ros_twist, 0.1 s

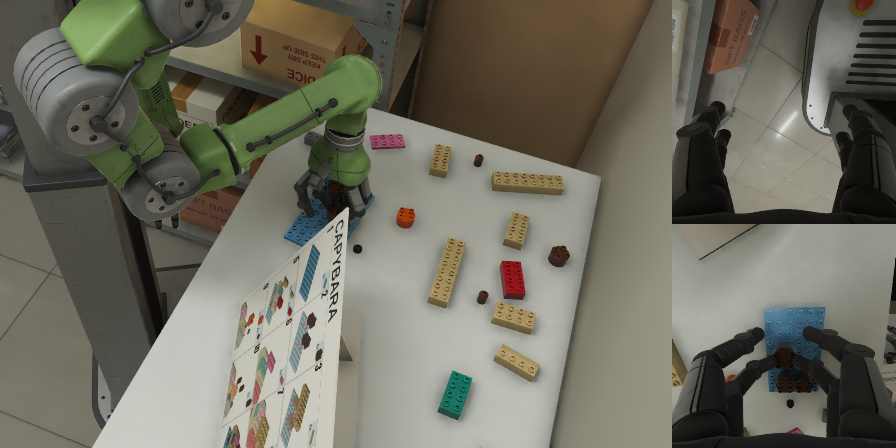R 272 -132 867, -8 -11 -99, -79 61 0, 42, tips 18 -29 147, 18 29 146, -18 18 145, -18 -17 144. L -25 261 485, -8 13 -99, -1 -99 -13, 126, tips 18 74 147, 18 -74 147, -18 -74 147, -18 74 147. Base. Camera 85 -873 1815, 16 59 -79, 98 -18 6

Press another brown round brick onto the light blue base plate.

right_twist: {linear: {x: 0.004, y: 0.001, z: -0.020}, angular: {x: 0.00, y: 0.00, z: 0.00}}
right_gripper: {position: 0.042}
right_thumb: {thumb_x: 0.000, thumb_y: 0.000, thumb_z: 0.000}
right_index: {index_x: 0.000, index_y: 0.000, index_z: 0.000}
right_middle: {middle_x: 0.000, middle_y: 0.000, middle_z: 0.000}
right_ring: {ring_x: 0.000, ring_y: 0.000, ring_z: 0.000}
left_twist: {linear: {x: 0.000, y: 0.000, z: 0.000}, angular: {x: 0.00, y: 0.00, z: 0.00}}
left_gripper: {position: 0.126}
left_thumb: {thumb_x: 0.000, thumb_y: 0.000, thumb_z: 0.000}
left_index: {index_x: 0.000, index_y: 0.000, index_z: 0.000}
left_middle: {middle_x: 0.000, middle_y: 0.000, middle_z: 0.000}
left_ring: {ring_x: 0.000, ring_y: 0.000, ring_z: 0.000}
cmd_vel: {linear: {x: 0.000, y: 0.000}, angular: {z: 0.00}}
